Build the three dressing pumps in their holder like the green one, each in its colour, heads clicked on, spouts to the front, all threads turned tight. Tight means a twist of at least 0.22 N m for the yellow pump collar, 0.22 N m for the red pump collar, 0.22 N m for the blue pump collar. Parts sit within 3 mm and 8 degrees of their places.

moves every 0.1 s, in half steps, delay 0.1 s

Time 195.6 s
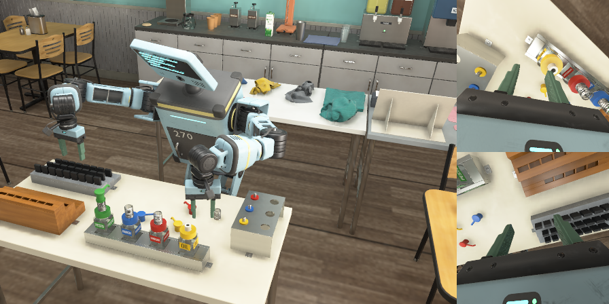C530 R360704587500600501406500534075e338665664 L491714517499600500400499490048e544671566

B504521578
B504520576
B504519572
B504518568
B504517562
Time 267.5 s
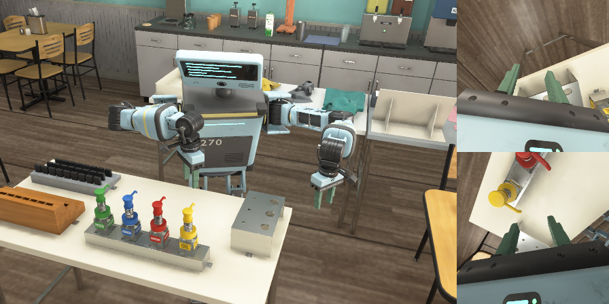C530 R475696542499600500448500585053e409656580 L588714537500600500418499443048e614671609

R507494586
R506496563e484488512
R503500541e491490509
R502500518
hold
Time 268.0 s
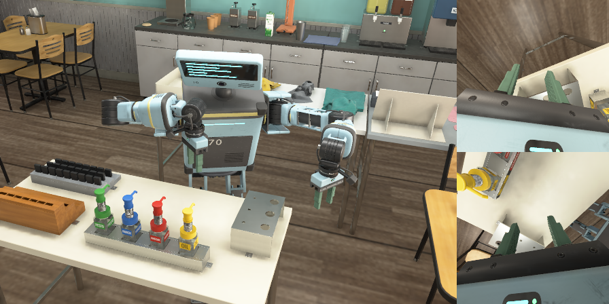C530 R476694562499600500448500585053e403653584 L588714537500600500418500443048e614671609

R500500500
hold
hold
hold
hold
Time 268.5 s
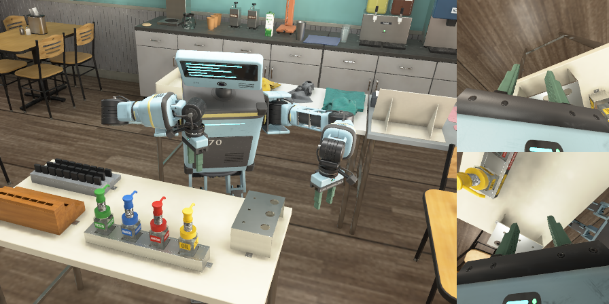C530 R476694563499600500448499585053e403653584 L588714537500600500418500443048e614671609

hold
hold
hold
hold
hold
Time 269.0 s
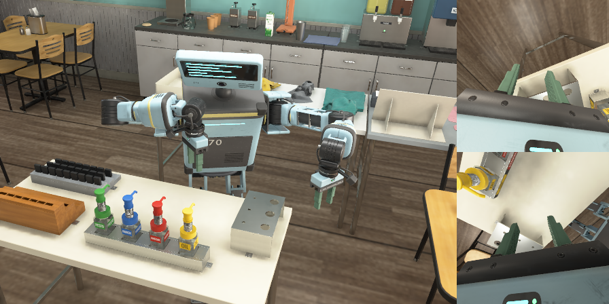C530 R476694563499600500448499585053e403653584 L588714537500600500418500443048e614671609

done
